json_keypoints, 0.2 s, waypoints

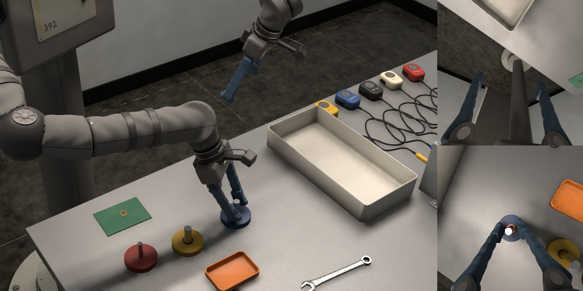R 623 -7 35, 32 20 -93, 35 -93 -8, 31. L 451 230 179, -34 -6 -94, 18 -98 0, 124. Camera 1170 -814 1005, -46 62 -63, 79 62 3
{"right": {"points": [584.6, -30.1, 146.5, 613.9, 17.0, 37.2, 631.6, -30.2, 33.3]}, "left": {"points": [491.4, 236.5, 291.6, 463.8, 158.7, 178.6, 438.5, 300.5, 178.9]}}

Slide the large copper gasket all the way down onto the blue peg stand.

{"right": {"points": [583.6, -30.2, 179.6, 611.5, 15.3, 69.2, 629.1, -31.9, 65.7]}, "left": {"points": [491.3, 236.5, 291.6, 463.7, 158.7, 178.6, 438.4, 300.5, 178.9]}}
